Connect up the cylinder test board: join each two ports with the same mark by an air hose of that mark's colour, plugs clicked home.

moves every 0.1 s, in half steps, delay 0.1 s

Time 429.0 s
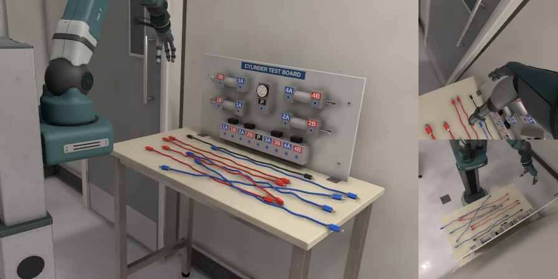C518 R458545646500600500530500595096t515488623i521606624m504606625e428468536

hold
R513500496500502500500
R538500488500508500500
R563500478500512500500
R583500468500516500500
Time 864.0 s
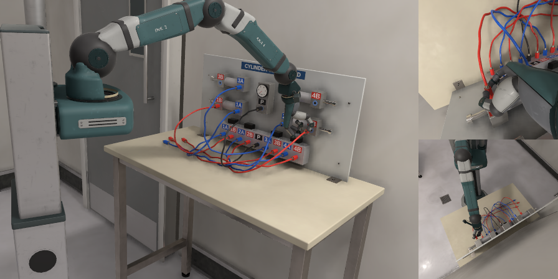C518 R594594579583555497449578536002t519534606i518558608m506545562e500496537

hold
hold
R502502500
R503504503
R505506505
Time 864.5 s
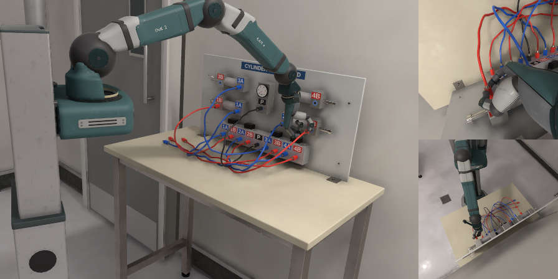C518 R595594579583556497449578536002t519534606i518558608m506545562e500496537

R506504508
R506502508
R506502508
R508500508t499512495i503487491m500500501
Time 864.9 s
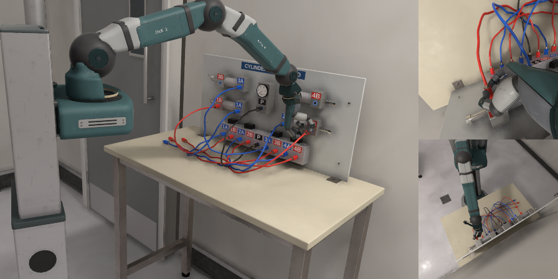C518 R595595580583556497449578536002t520534606i518558608m506545562e500498538

R510498511t499514493i503485489
R512496511500500500500t499516492i504483488
R512494511t499519490i504481486
Rt499520489i504479484
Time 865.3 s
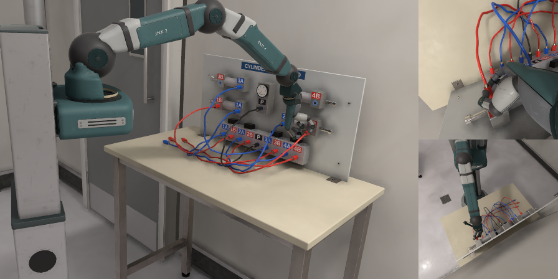C518 R596595581583556497448578536002t521534605i519558607m506545563e501500538

Rt499521489
Ri505478483
hold
R511494507
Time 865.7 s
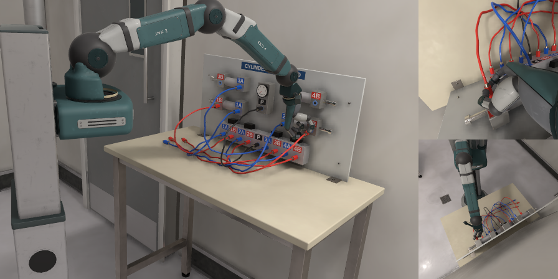C518 R596595581583556497448578536001t522535605i519558607m506545563e501500538

R502494499
R494492490
R491490487
R489490487t498519490i505479484
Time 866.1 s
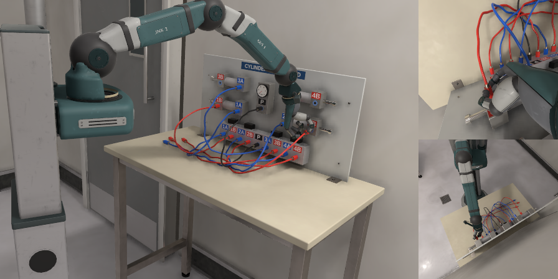C518 R595595580583556497449578536001t521535605i518558607m506545563e500498538

R492492490t497515493i504482487m500500499
Rt497511495i503485489m500501498
Rt497507497i502488492
hold
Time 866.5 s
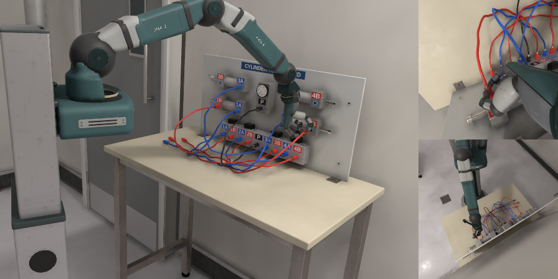C518 R594593579583556497449578536003t518534606i519558608m506546561e499495537

Rt500509497m500499501
hold
hold
hold
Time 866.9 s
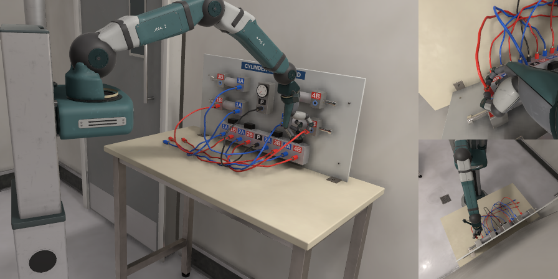C518 R594593578583556497449578536002t516534606i524557608m506545562e499495537

hold
hold
R501500502505506495500t503509496
R501502504513514491500
R501502504518518486500
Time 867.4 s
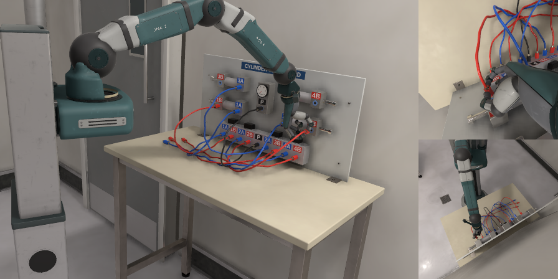C518 R594593579584555496450578538002t516534606i524557608m506545562e499494537

R501502504520518485500
R501504504520518487500
R501504504517514490500t503511495i497488491
R500502502510508494500t503510496i497489492
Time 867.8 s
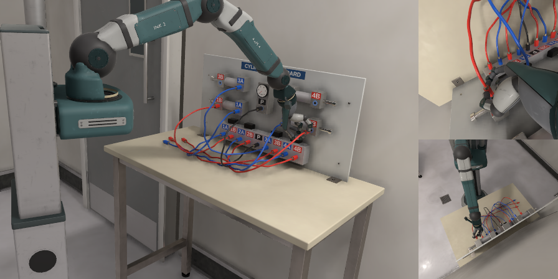C518 R594594579587548493462576553002t517534606i524557608m506545562e498492537

hold
hold
R500500500500500500500
hold
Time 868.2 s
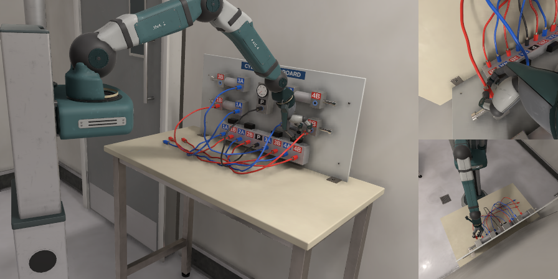C518 R594594579589545491468574559003t519533607i522557607m506545562e498492537

R500500502496500507500
R500502502493500513500
R501502502492500516500
R501502502492500516500
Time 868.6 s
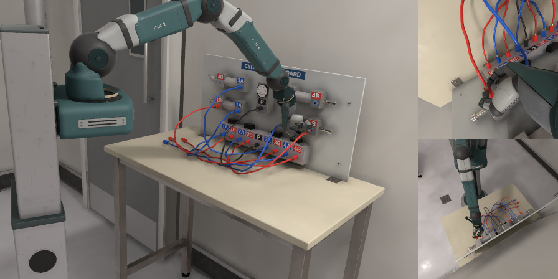C518 R594594580587548490466574558003t519533607i521557607m506545562e498493537

R502502500493500511500
R500500500
hold
R500500500500500500500
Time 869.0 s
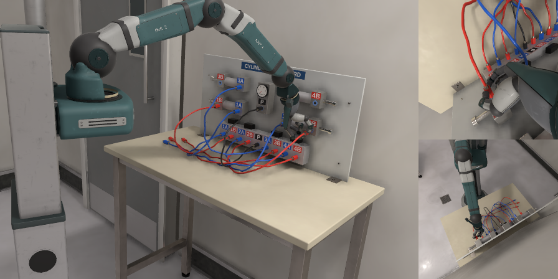C518 R594595580583555488459573554003t519533607i521557607m506545562e499496538

R500500500
hold
R502498500
R503498503t502510495
R503500503
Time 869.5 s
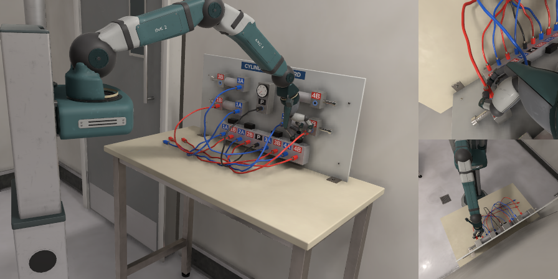C518 R595595580583555488459573554003t519533607i521557607m506545562e499496538

R503502505
R505502505
R505500505
R505498505
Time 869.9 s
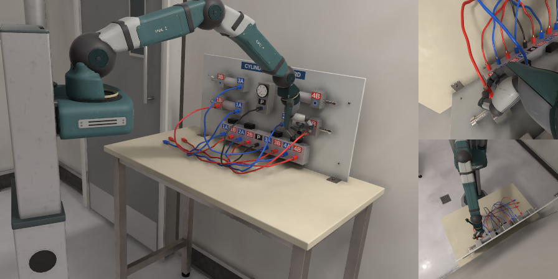C518 R595595581583555488459573554003t520533606i521557607m506545562e500497538

R507498506t502512495i500488492
Rt502514493i500486490m500500501
Rt502517491i502484489
Rt501519490i504482488
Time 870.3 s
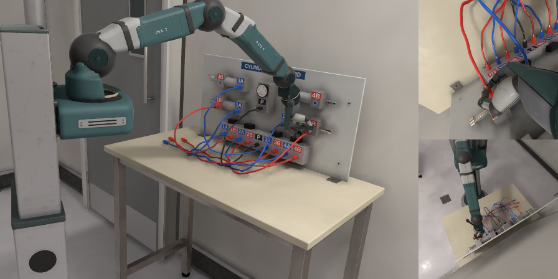C518 R596596582582555488459573554003t521533606i518558607m506545562e500498538

Rt501520489i504480486
Rt501522487i505478484
hold
R504494501496498507500i505478483
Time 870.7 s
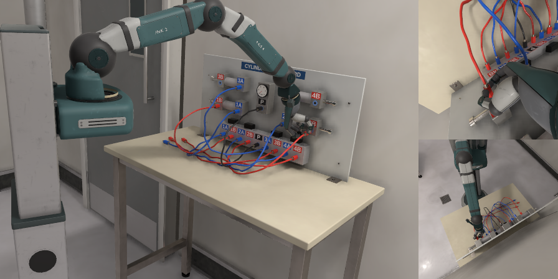C518 R596596582582555488458573554001t522535606i519558608m506545563e500498538

R506494501487494517500
R508492502484490523500
R508492502481490524500
R508494502487494517500t500520489
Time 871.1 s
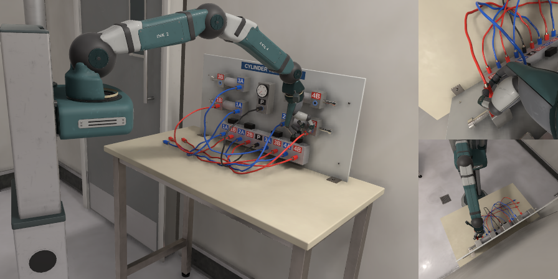C518 R596595582576564487447572544001t522536605i518558608m506545563e502503539

R507496504
R509496504
R509496504500500500500
R509498504
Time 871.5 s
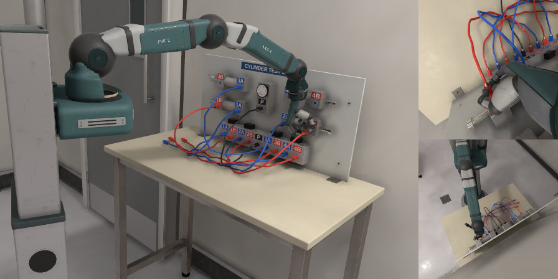C518 R596595582572568485442571540001t523536605i518559608m506545563e503511540

hold
hold
R507498504t499519489i506477482
R509496504
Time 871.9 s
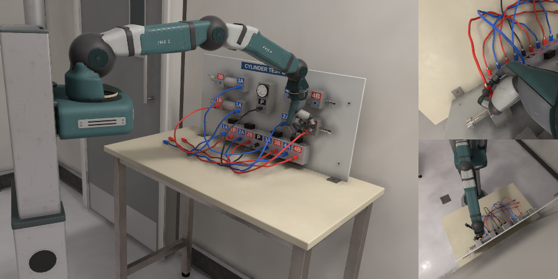C518 R596595582572568485442571540001t523536605i518558608m506545563e503512540

R508498508
R510500511
hold
R510498509t497519490
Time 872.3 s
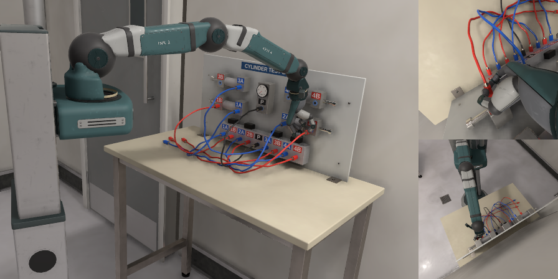C518 R596595582572568485442570540001t523536605i518558607m506545563e503513540

hold
Rt498520487i505478485
R511498507
hold
hold
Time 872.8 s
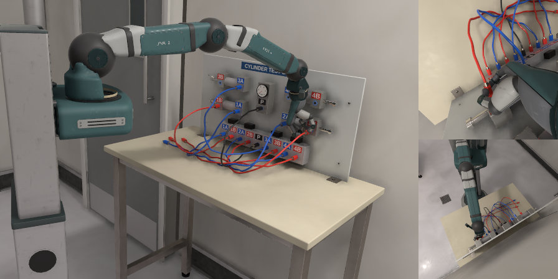C518 R596595582572568485442570540000t523536604i518558607m506545563e503513541

R510496502
R508496500
R508496500
R510494501
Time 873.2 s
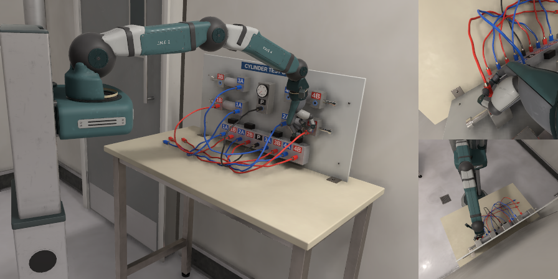C518 R596595582572568486442571540000t523537604i518559608m506545563e503512540

R512496503
R511496505
R511496507
R513496507
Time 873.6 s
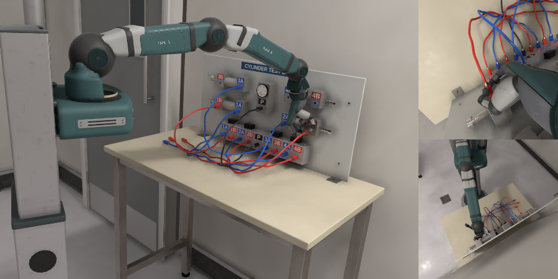C518 R596595582572568485441571540000t523537604i518559608m506545563e504513540

hold
hold
R507498504t499515492i504482489
R504498501t499505497i501493497
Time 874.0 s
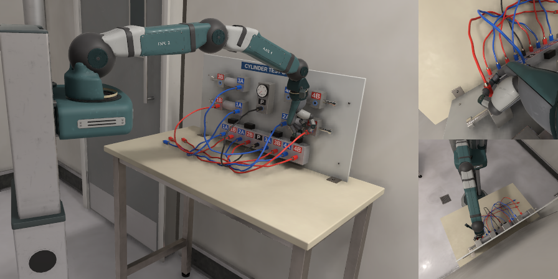C518 R597595582572568485441571540000t523537604i518559608m506545563e504513540

R502498500t500499500i500501500
R500500500500500498500t501497501i500503500
R489500493503500495500t501496501i500503500
R475502483504502493500t500497501
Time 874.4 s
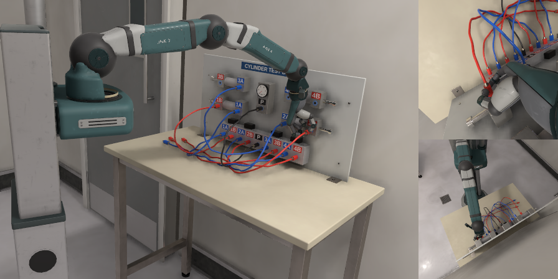C518 R596595582573567486442571540004t524534605i518562608m506545563e503511540

R471502478504502493500
R474502481504500493500t500500499
R484502490t498500500i500501500m500499504
Rt496499501m500500506
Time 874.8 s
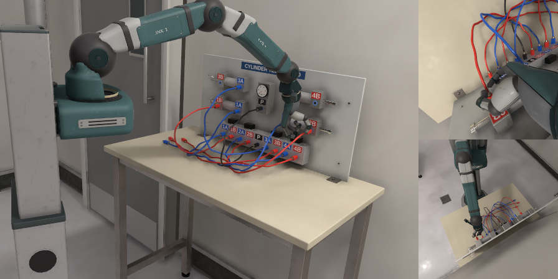C518 R591595578577563488447573543007t524532605i518563608m506545563e500498538

Rt495499501m500500506
Rt496499501m500500506
Rt497505501i500495500m500499506
Rt499505500
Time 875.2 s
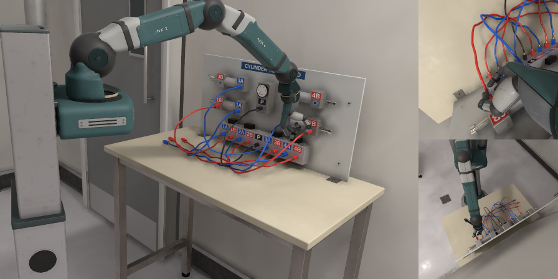C518 R591595578576563488447573543008t519531606i518564608m506545570e500497538

Ri500494500
Ri501494500
Ri501494500
Ri501494499
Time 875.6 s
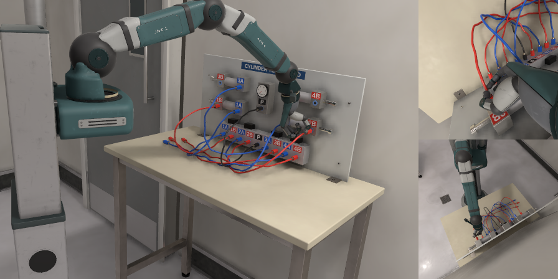C518 R591595578576563488447573543000t518535607i519556609m506544574e500497538

Rt500498500i501494499
Ri501495499
Ri501495498
Rt500505498i501495497
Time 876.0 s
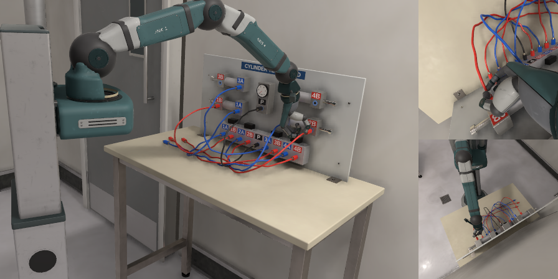C518 R591595578576563488446573543000t518533607i520552609m506544574e500497538

Rt501515492i502487490m500500497
R500498500t502524485i504481483
R500498500t503526483i505478481m500500497
R503496503m500500497
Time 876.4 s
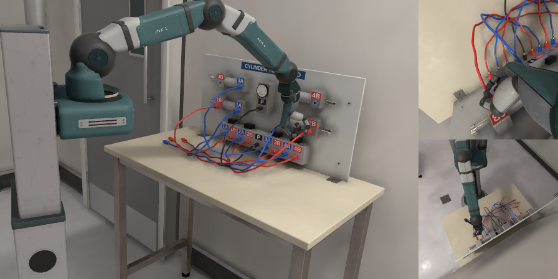C518 R591595578576563488447573543000t518535606i520551608m506544572e500497538

R509496504m500500497
R513496507m500500497
R514498512m500500497
R514500516m500500497
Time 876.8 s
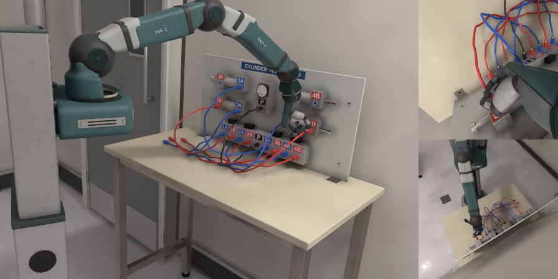C518 R592595578576564487446573543000t518536606i519551608m506544568e500498538

R516500518m500500497
R520500519m500500497
R521498524
R519498523m500501498
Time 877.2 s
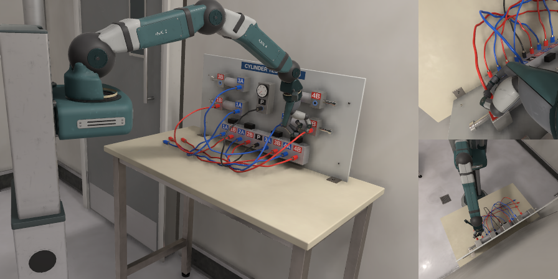C518 R593595579576564487446572543000t518536605i519551608m506544564e501501539

R522498526
R522498526t503524485
R519498523
R509498515
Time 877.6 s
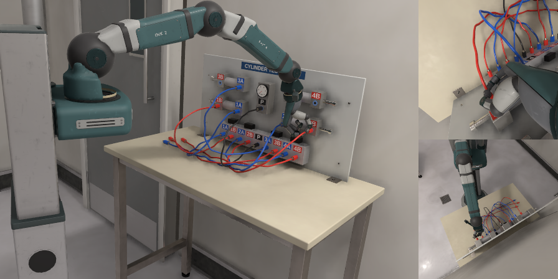C518 R593595579576564487446572544000t519536604i519551607m506545563e501502539

R499498504
R496498501
R499498498
R501498496
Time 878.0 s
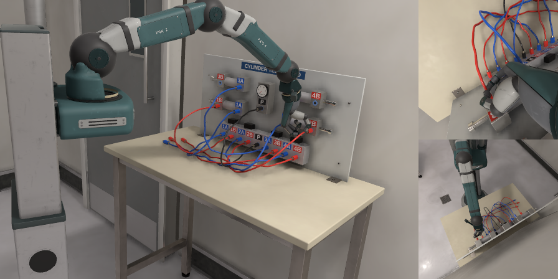C518 R592595580577563488447573543000t518536606i519551608m506545563e500499539

Rt503525483i506478480
R502500499
R502500499
hold
